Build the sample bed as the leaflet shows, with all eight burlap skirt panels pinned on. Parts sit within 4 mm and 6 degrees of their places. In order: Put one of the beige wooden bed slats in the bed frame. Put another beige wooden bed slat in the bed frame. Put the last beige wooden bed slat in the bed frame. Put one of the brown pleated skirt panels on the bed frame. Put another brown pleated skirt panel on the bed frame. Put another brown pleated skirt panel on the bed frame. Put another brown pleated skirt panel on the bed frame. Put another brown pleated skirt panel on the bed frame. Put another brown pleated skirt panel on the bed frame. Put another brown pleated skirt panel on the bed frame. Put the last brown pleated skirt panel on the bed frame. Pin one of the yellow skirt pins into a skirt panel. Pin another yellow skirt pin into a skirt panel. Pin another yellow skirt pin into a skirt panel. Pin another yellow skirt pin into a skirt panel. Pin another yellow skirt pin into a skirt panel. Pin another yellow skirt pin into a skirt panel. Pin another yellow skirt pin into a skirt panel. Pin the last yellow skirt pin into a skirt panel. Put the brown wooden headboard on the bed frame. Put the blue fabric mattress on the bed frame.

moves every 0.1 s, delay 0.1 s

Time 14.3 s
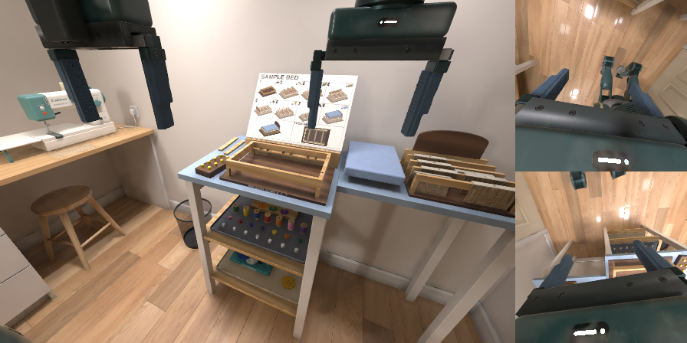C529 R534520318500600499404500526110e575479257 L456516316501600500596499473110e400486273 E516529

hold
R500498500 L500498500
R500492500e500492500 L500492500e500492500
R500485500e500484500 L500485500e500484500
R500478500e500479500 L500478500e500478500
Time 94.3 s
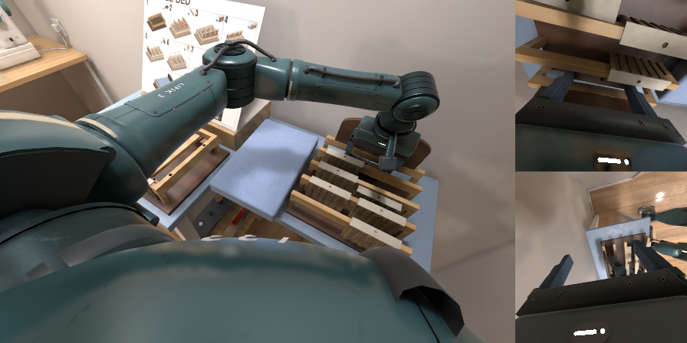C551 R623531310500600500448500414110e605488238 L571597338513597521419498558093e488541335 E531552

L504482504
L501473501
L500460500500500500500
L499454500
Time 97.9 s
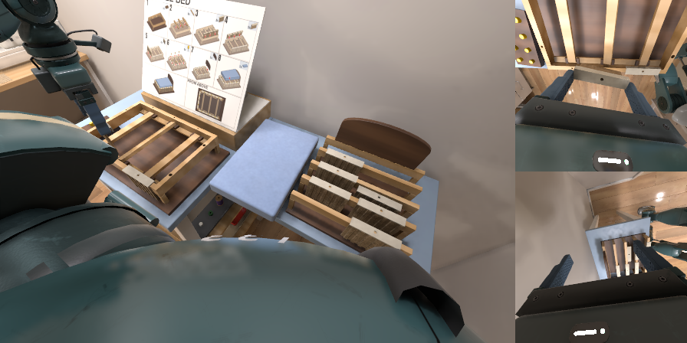C551 R623531310500600500448500414110e605488238 L405573345495600492574498433093e378531283 E531552

L452507503500489501500e499484485
L459516503500494501500e500491493
L476529503e500498498
L492538504e500501501
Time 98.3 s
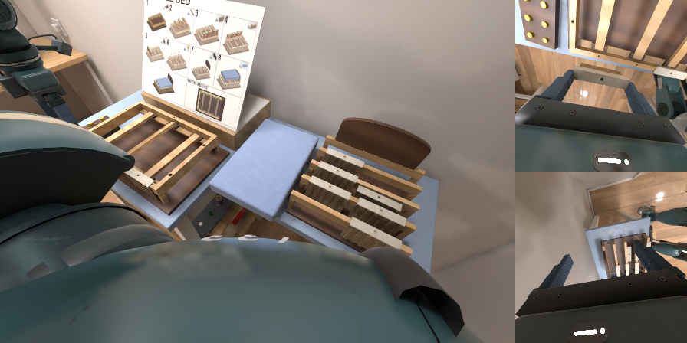C551 R623531310500600500448500414110e605488238 L387577346496600491583498444093e377525277 E531552

L501537504e500504504
L502530503
L502517502
L501506501
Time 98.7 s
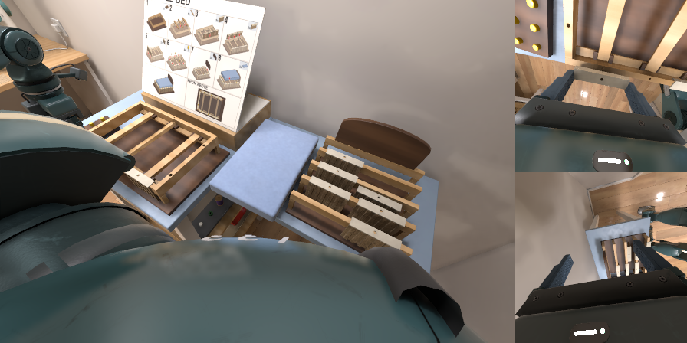C552 R623531310500600500448500414110e605488238 L386592347496599491583499444093e378526278 E531552

hold
L500500500500499500500
hold
hold
hold
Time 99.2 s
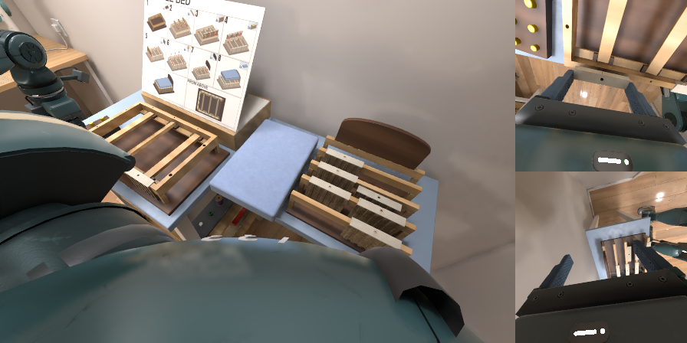C552 R623531310500600500448500414110e605488238 L386592348496600491583499445093e378526279 E531552

L501501502502500499500
L501503504503499498500
L501505503503499498500
L500505501
L500506500
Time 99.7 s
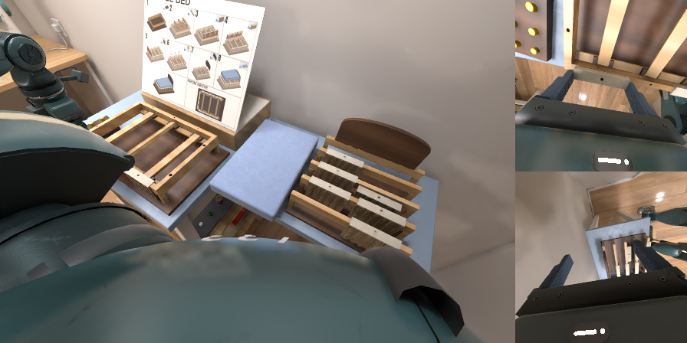C551 R623531310500600500448500414110e605488238 L387593349498600494584499446093e378526278 E531552

L500506499
L500504500
L500498500
hold
